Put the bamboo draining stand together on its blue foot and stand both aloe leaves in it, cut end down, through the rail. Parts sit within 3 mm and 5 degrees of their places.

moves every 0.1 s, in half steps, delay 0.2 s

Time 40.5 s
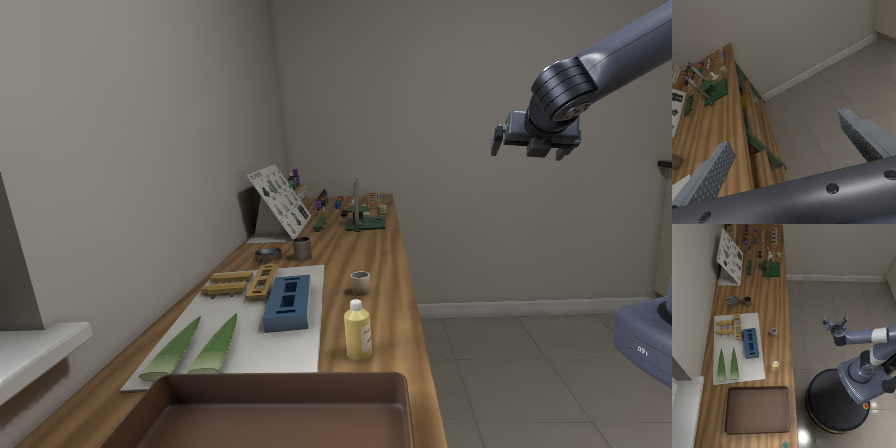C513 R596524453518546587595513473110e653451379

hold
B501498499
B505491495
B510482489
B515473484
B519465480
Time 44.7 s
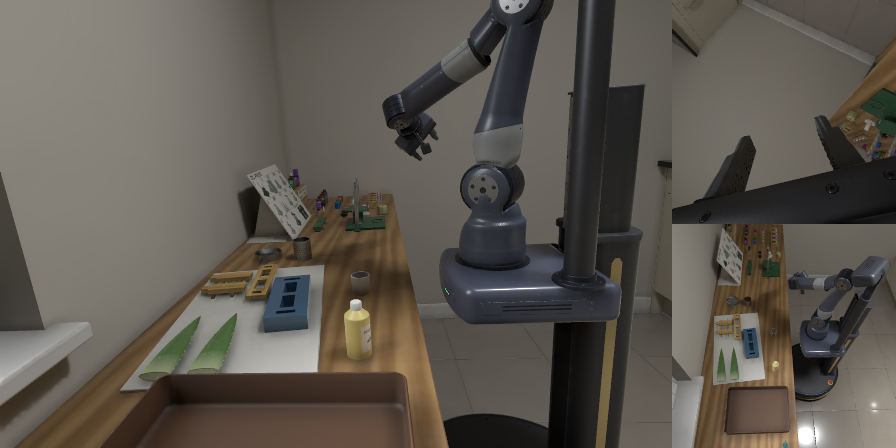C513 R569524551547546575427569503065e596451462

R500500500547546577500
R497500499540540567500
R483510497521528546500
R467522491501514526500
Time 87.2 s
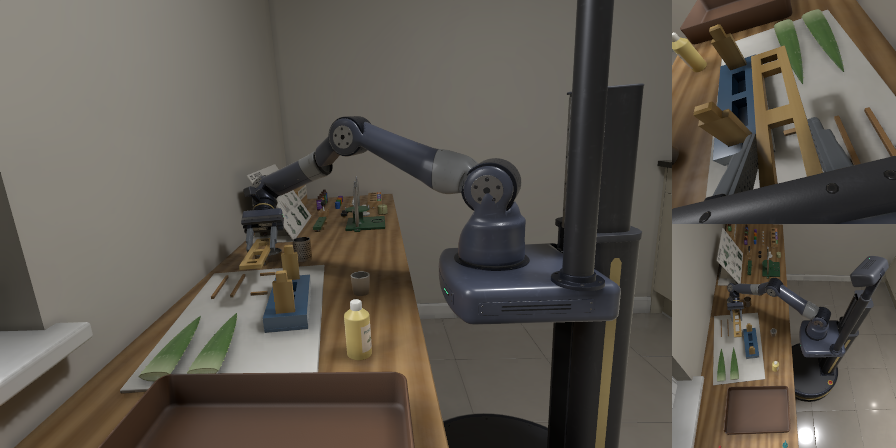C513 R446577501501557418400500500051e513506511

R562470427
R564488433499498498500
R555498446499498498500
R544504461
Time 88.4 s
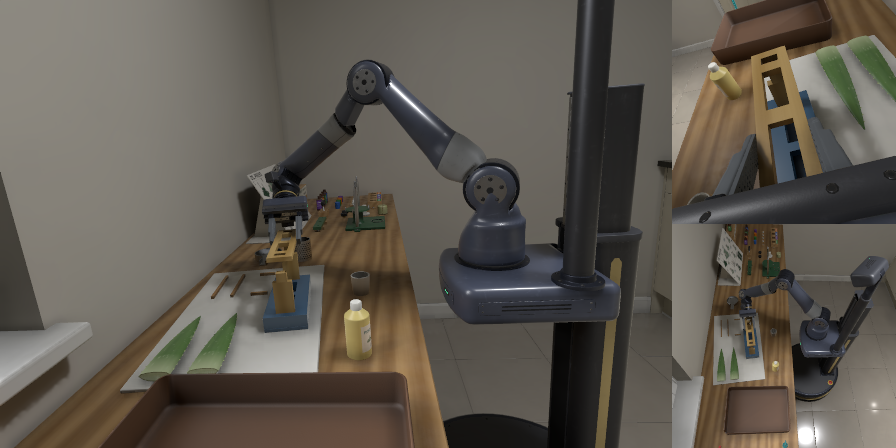C513 R467567475502557418400500497051e525480497

R501532494
R502530499
R502524499
R502516499
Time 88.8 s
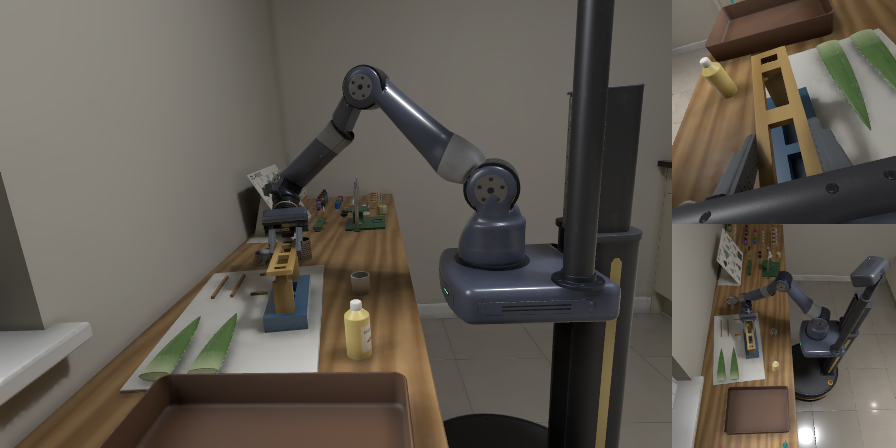C513 R467574472503557418400501497051e522482497

R503508501
hold
hold
hold
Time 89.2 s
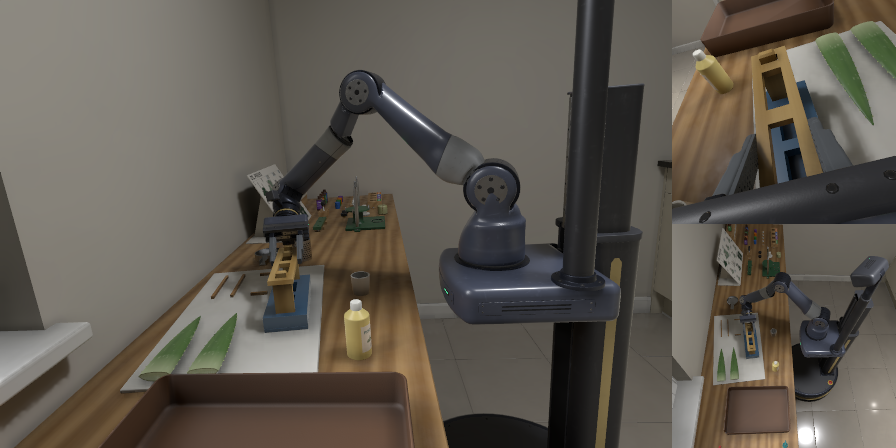C513 R467578472503557418400501497051e520484497

R502500499500500500513
hold
hold
hold
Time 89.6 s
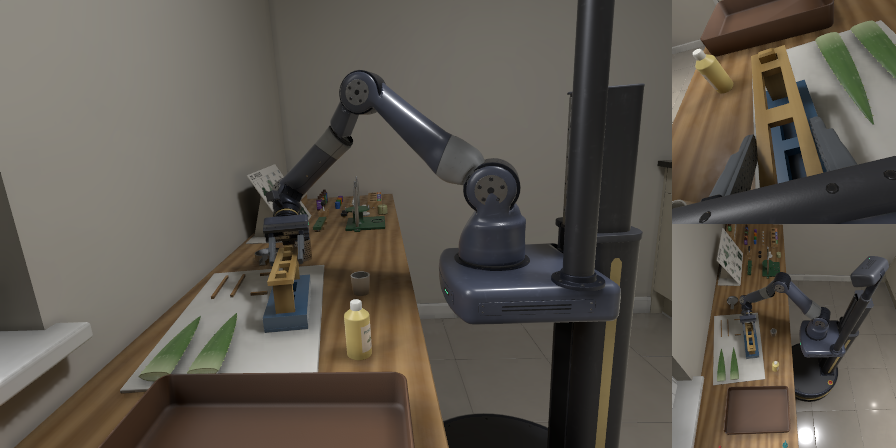C513 R467578472503557418400501497060e520485497

R500490500
R496476501
R486466493
R471464481498502501500
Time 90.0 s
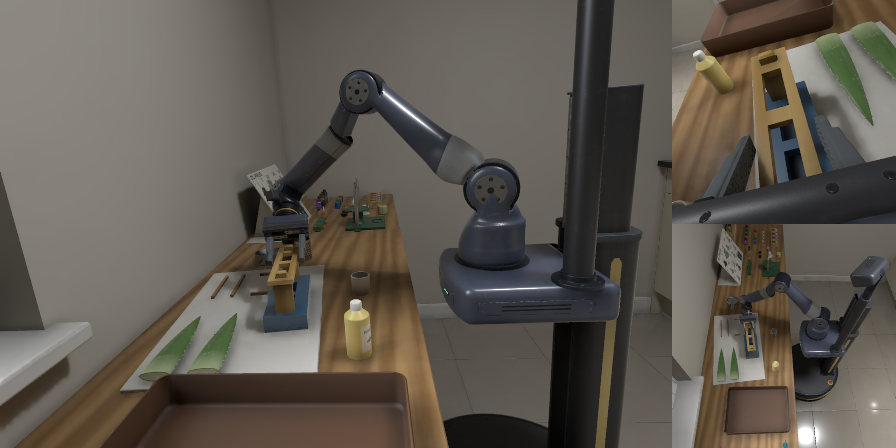C513 R466577472503557418400501497064e520484497

R454468464498504501494
R437478449500504500500
R426488436500504500500
R422500434498506501500
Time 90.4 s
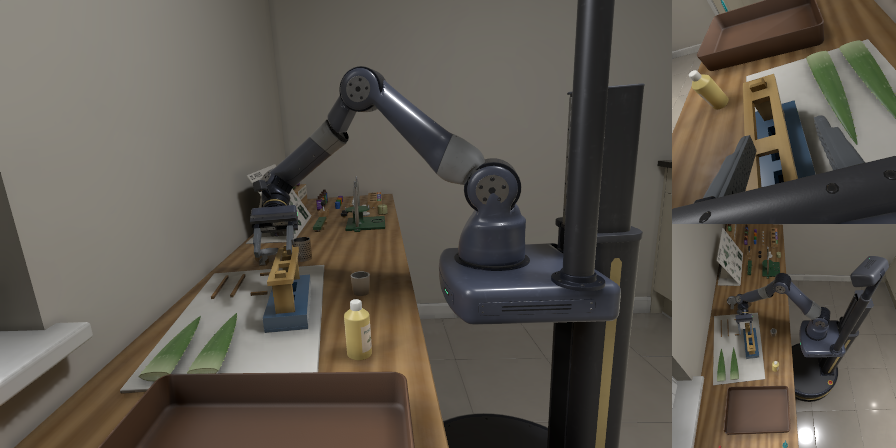C513 R458570467501557418400500499059e520483494

R419508434498506501500
R419518436498506501500
R420526438498506501500
R425536442498506501500
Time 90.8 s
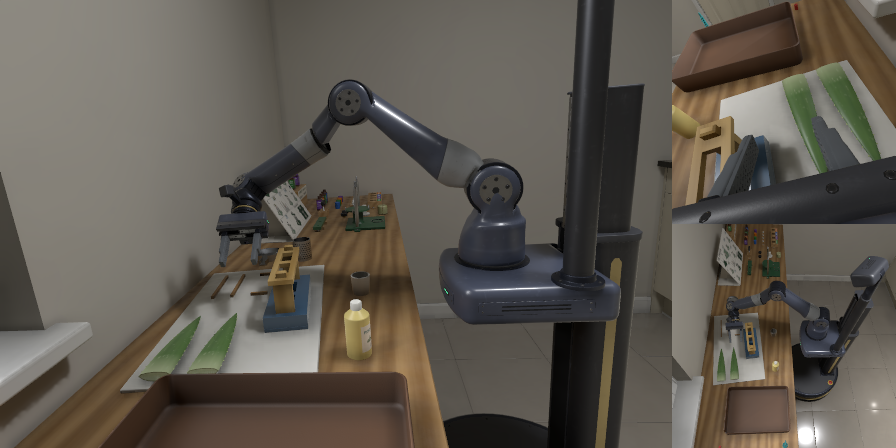C513 R441571452499556417400500502058e512490487

R427546445498506501500
R429556449498506501500
R442562457498506501500
R453564466
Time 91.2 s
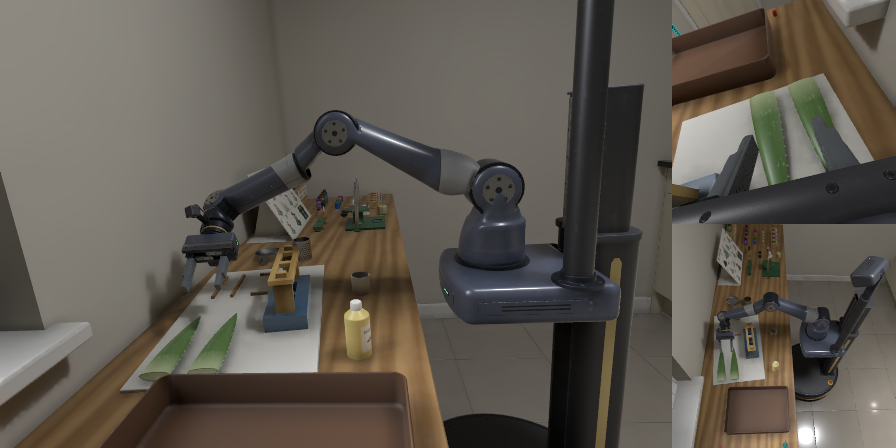C513 R424580440496556417400501506058e503506481

R467558479498504501500
R479548487
R491530494498502501500
hold
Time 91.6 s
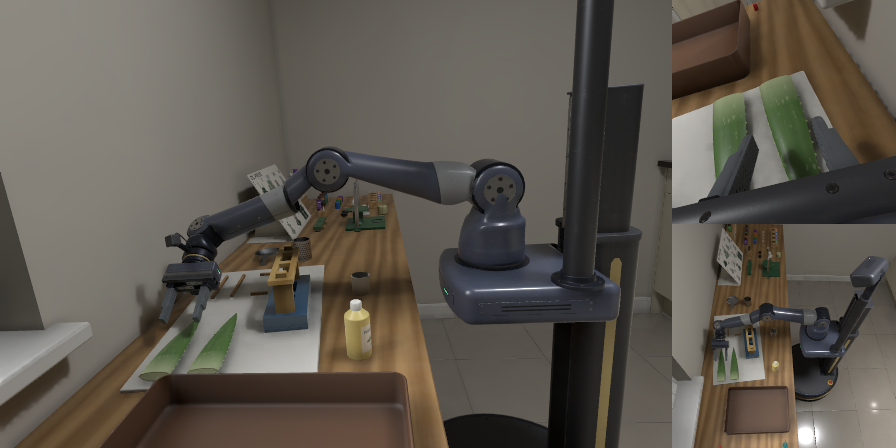C513 R415593433494555417400501508058e496525477

hold
hold
hold
hold
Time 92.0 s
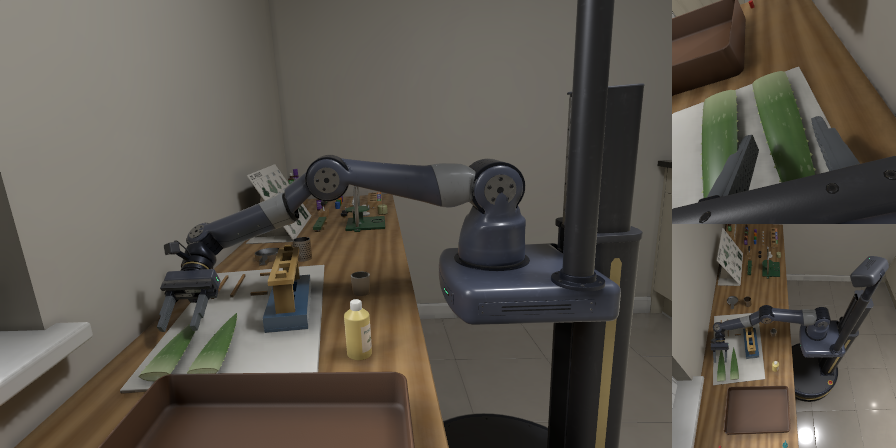C513 R414595433493554416400500509058e496530476

R501498502
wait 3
R503500501
R503506501
R503510501
R503510501
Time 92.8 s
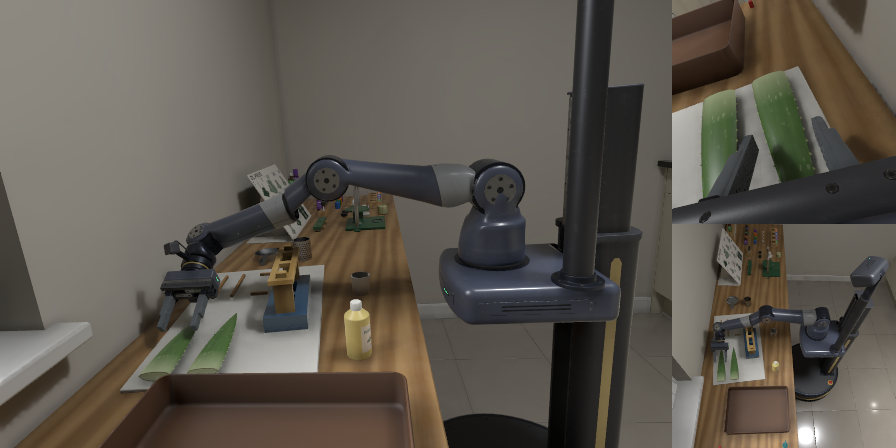C513 R414595433493554416400500509058e496530476

R503508501
R503508501
R503510501
R503510501
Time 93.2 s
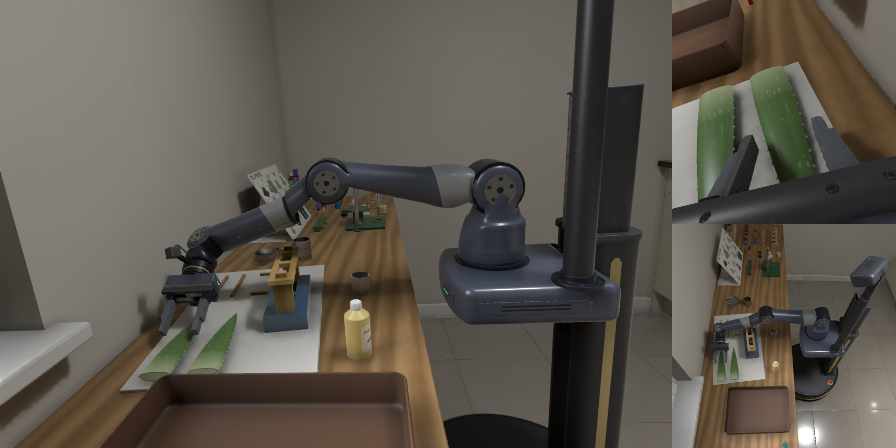C513 R414598433493554416400500509058e495532476

R501510502
R501508502
R503506501
R503502501
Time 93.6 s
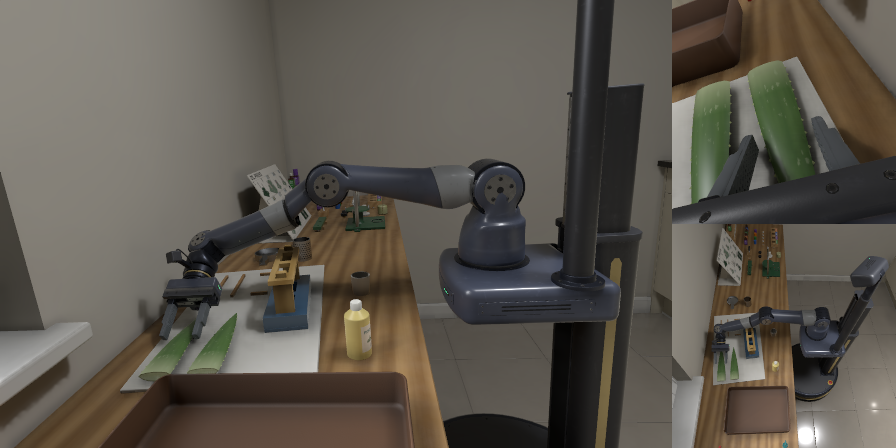C513 R414600433493554416400500509058e495534477

hold
R503498501500500500497
R503498501500500500496
hold
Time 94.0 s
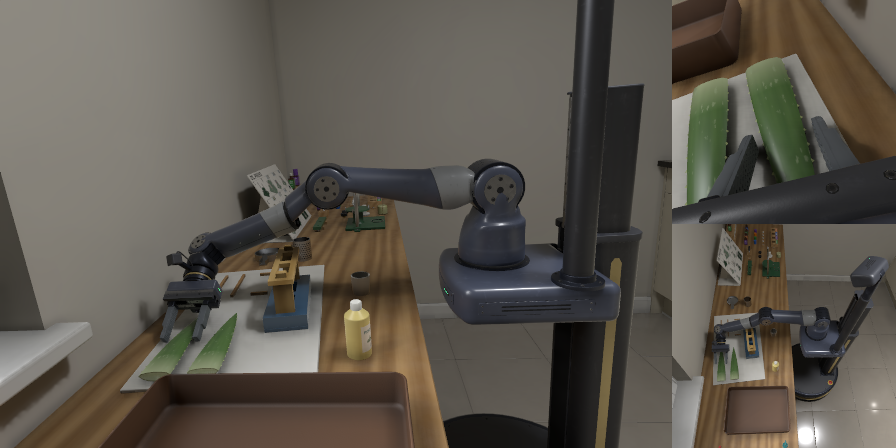C513 R414602433493554416400500509058e495535477

R501498502500500500497
hold
R503498501500500500497
hold
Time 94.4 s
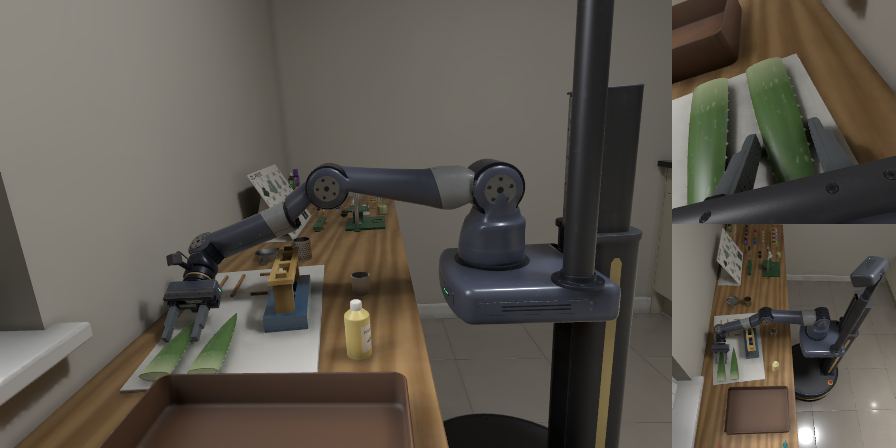C513 R414601433493554416400501509051e495535477

R503498501500500500497
hold
R501498502500500500497
hold
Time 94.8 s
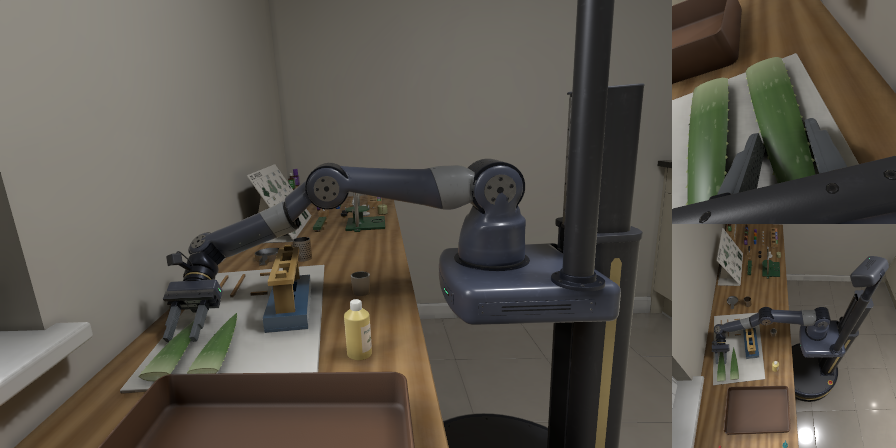C513 R414602433493555416400501509045e495535477

R503498501498500501497
hold
hold
hold
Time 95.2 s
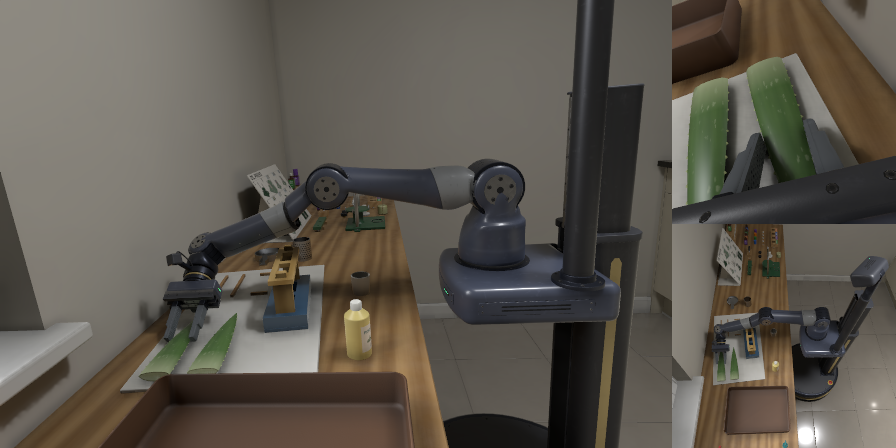C513 R414602433493554416400501509042e495535477

hold
R500482500
R503466501501500502500
R506450501505496504500
R509442503506492506500
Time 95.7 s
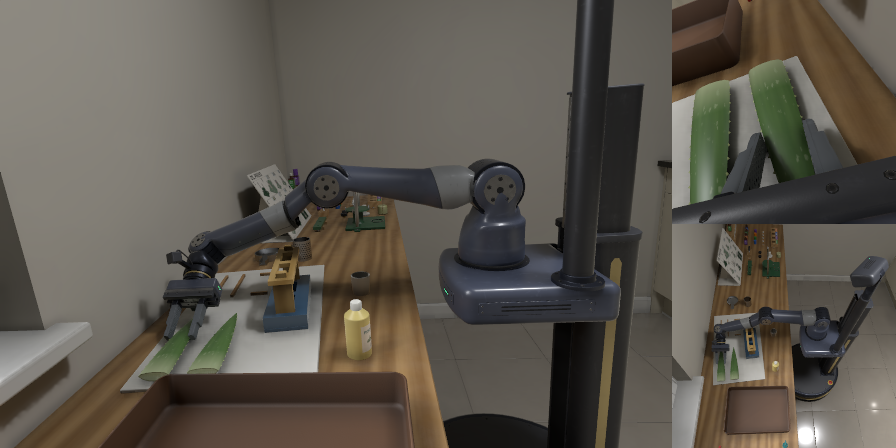C513 R414599433493554416400500509041e495534477

R515438504509488511500
R522436507513484515500
R530432509517478518500
R537434512519476518500
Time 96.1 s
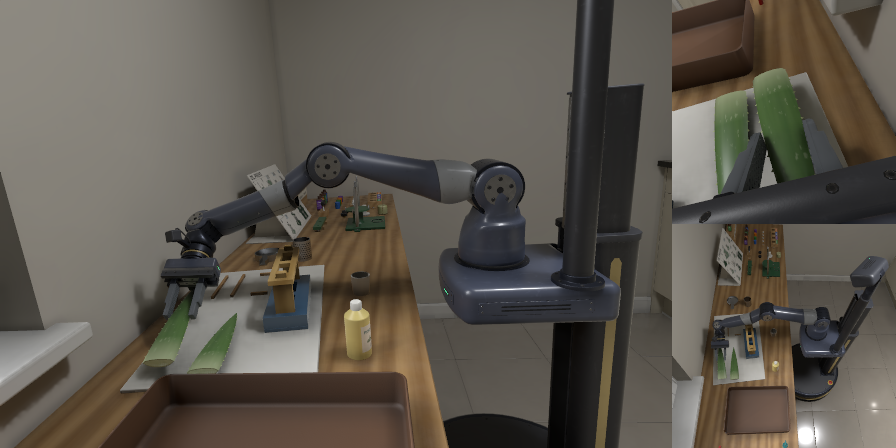C513 R416588433495559419400494502041e497523476

R541432514519474521500
R542430515519474521500
R546430518521474520500
R547434517521476520500
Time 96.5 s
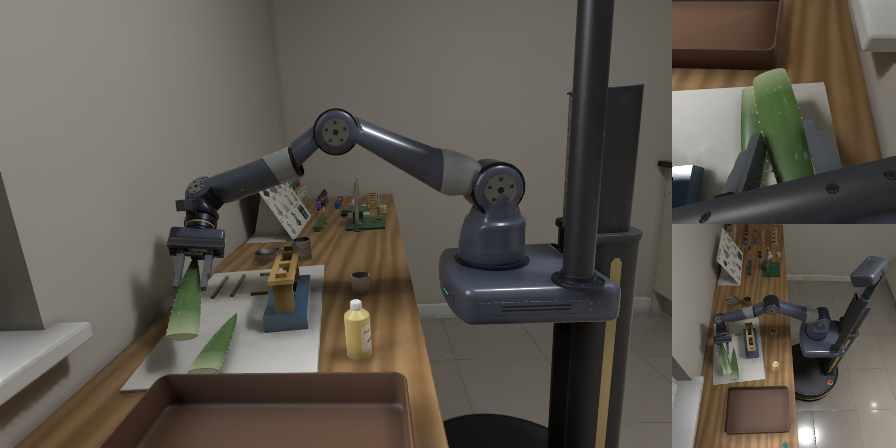C513 R424574436499569428404480482041e502505474

R548434518519476521500
R549436520519474521500
R549440523519474521500
R548444521521476520500
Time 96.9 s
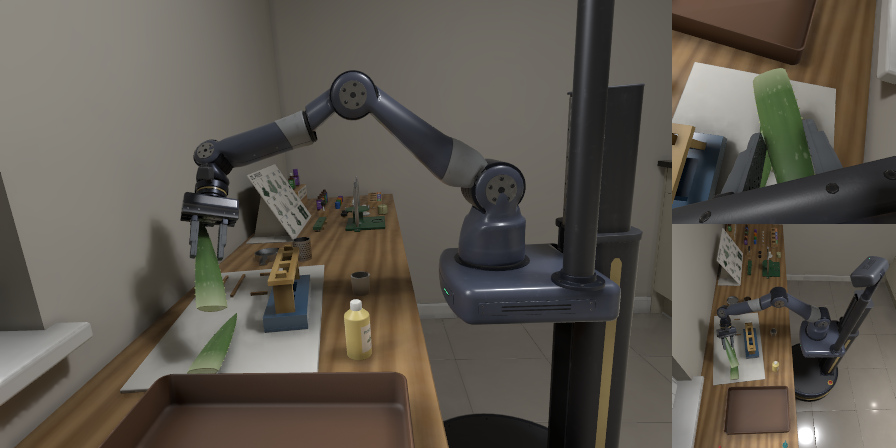C513 R433560440500579439413470461041e512488473

R548448521521476520500
R549450523521474520500
R549456523518474519500
R546460522518476519500
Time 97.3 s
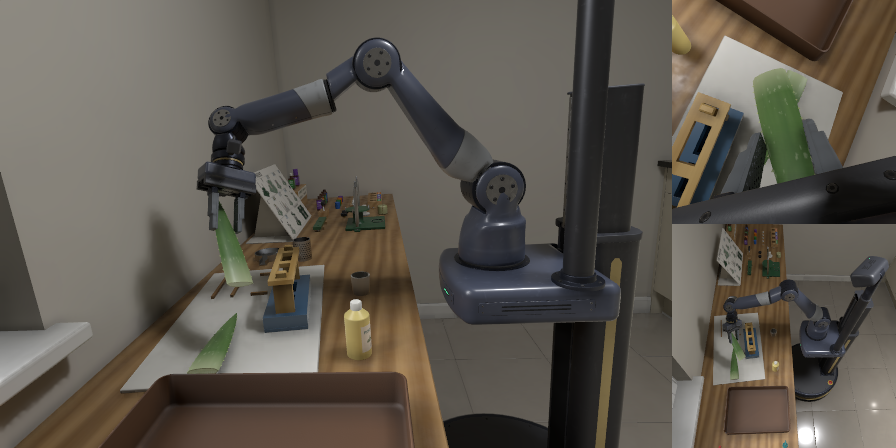C513 R444548444497588452427465441041e525474471

R546464522521476520500
R543468522521476520500
R541474521519474521500
R538478520519476521500
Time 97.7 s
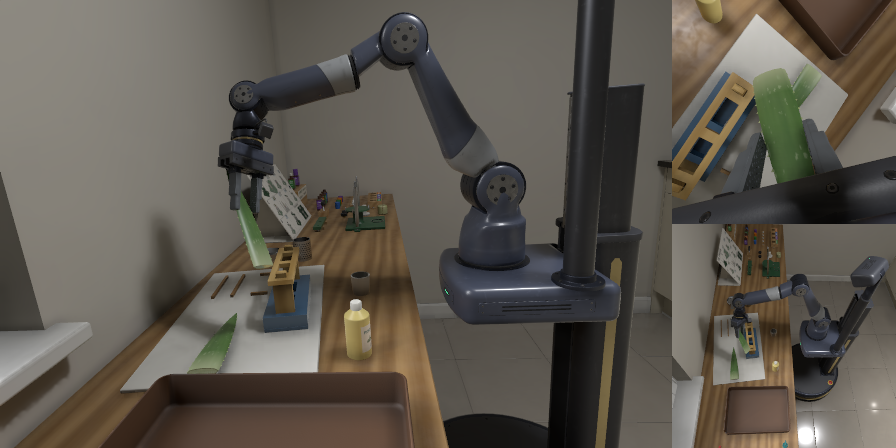C513 R453540449491593465446466423041e538463470

R535482520521476520500
R531486518521476520500
R528492517519476521500
R526498517519476521500
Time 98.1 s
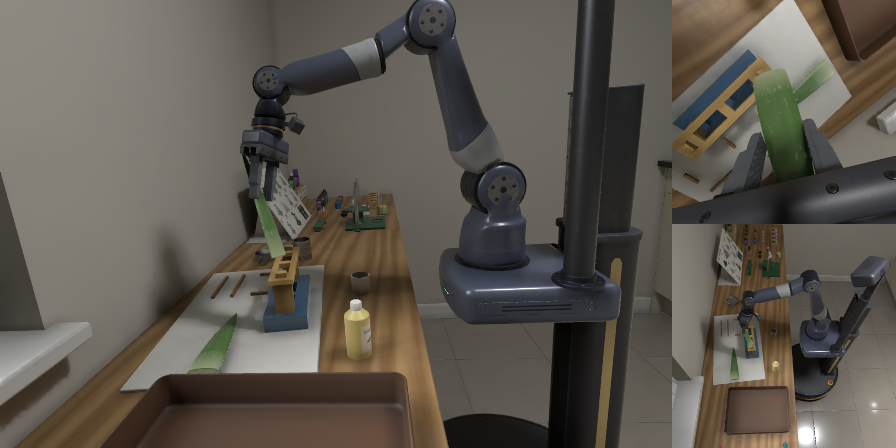C513 R461536453481595476466471410041e552457469

R519502514519476518500
R514504510518478517500
R510504508514482514500
R507504507512484514500
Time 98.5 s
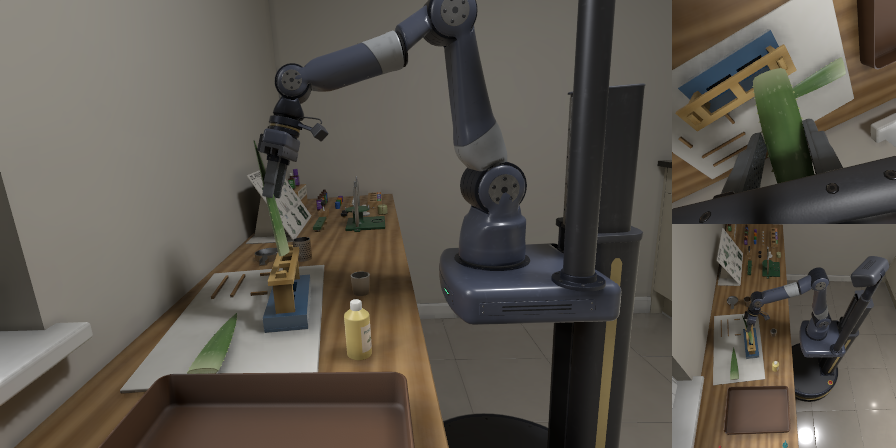C513 R465536456471595486487481403041e562453469

R503508505509488511500
R502508503507490507500
R501508502506492506500
R501506502
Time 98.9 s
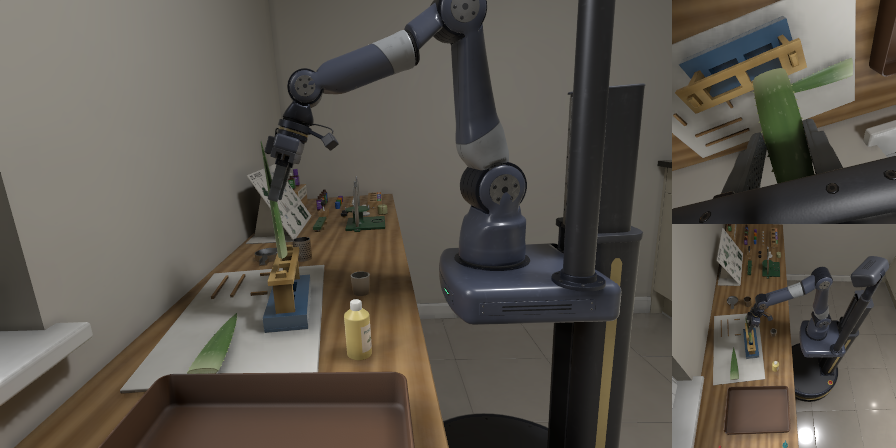C513 R467538457463593491499489401041e566452469

R501504502501498502500
hold
hold
hold
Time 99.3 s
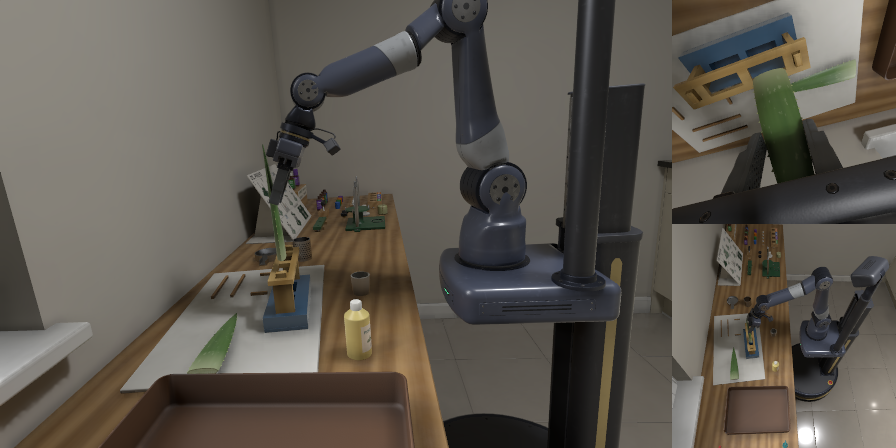C513 R467539457462592491502492400041e567452468

R501510502
R503524501502500499500
R503536501
R503542501
R501552502
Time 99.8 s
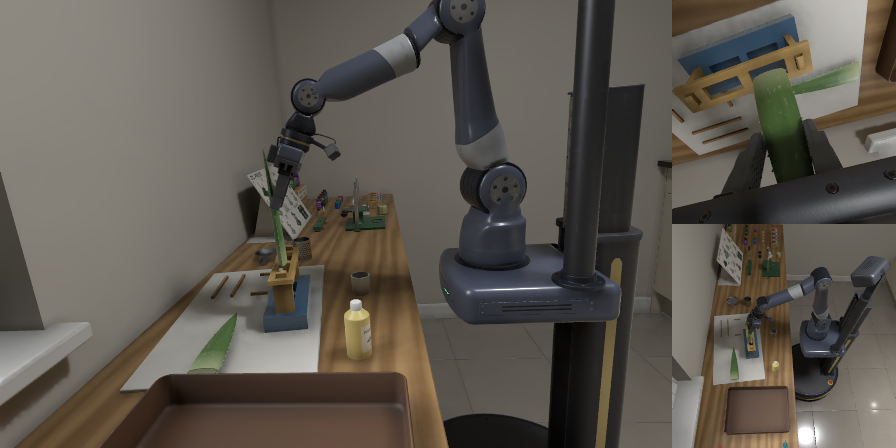C513 R467543457462592492502492400041e565453468

R501556502
R501560502
R503560501
R503546501
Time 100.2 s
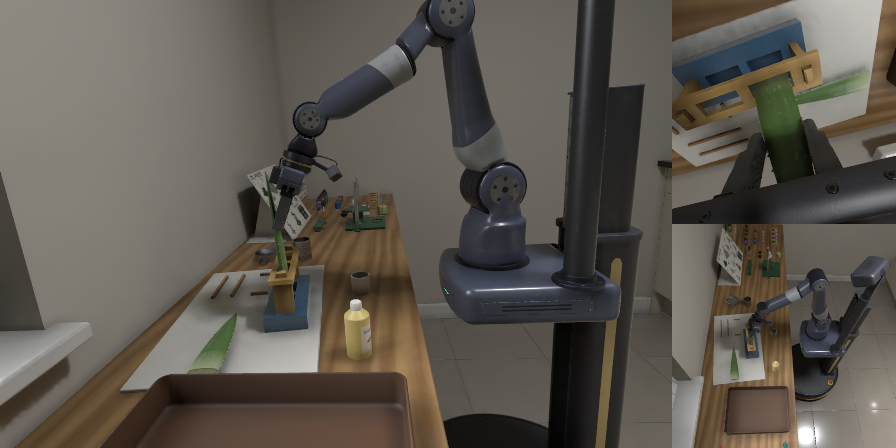C513 R467555457462592492502493400041e560454468

R503530501
R501514502
hold
hold
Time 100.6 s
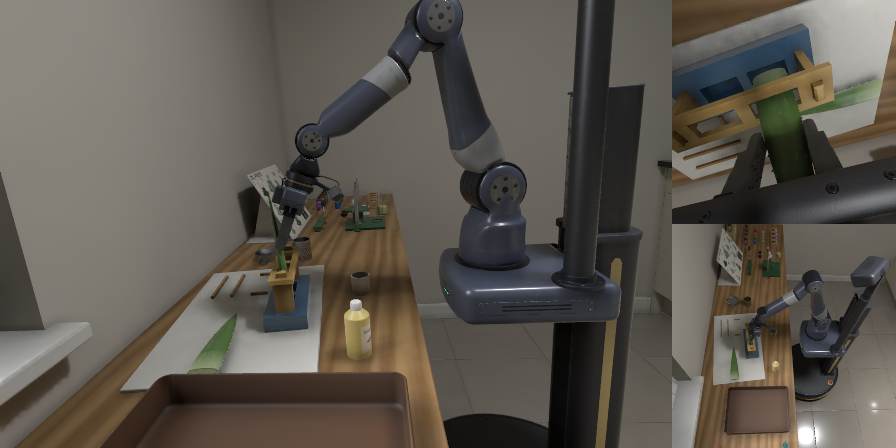C513 R467564457462592492502493400041e554456467

hold
R501506502
R501516502
R501524502
R503526501
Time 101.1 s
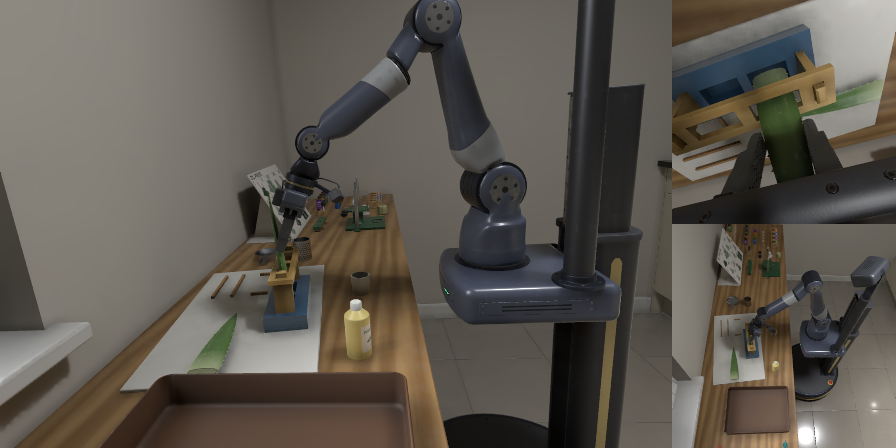C513 R467565457462592492502493400041e554456467

R503522501
R501514502
R501506502
hold
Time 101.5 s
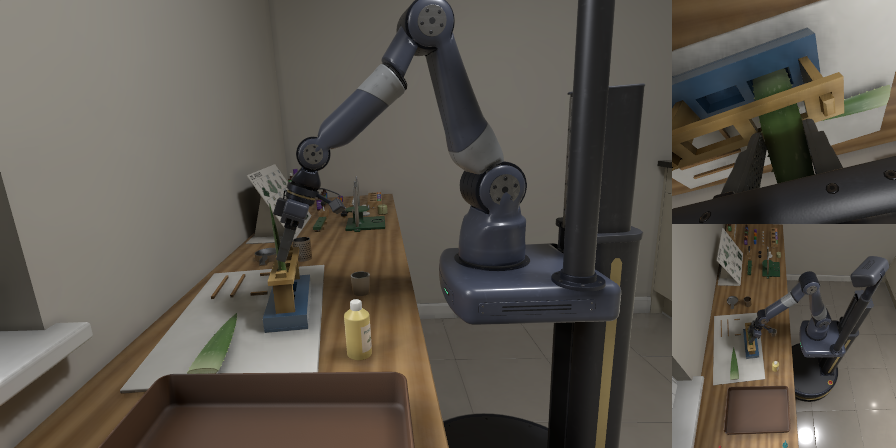C513 R467570457462592492502493400041e550458467

hold
hold
R500498500500500500515
hold
hold
